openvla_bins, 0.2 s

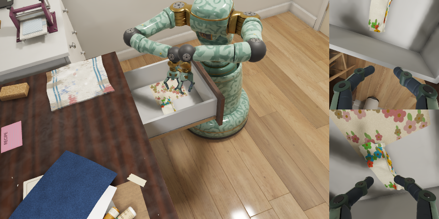R 34 -100 1244, -6 79 61, 100 9 -2, 24, tips 0 -18 96, 0 17 96. L 88 -76 1097, 4 78 63, 85 -35 39, 22, tips 0 17 97, 0 -16 97. Camera 1528, -10 -65 -76

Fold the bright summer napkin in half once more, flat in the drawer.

129 134 122 132 163 158 80 128 128 128 128 129 128 160 121 113 131 112 107 70 128 128 128 128 128 128
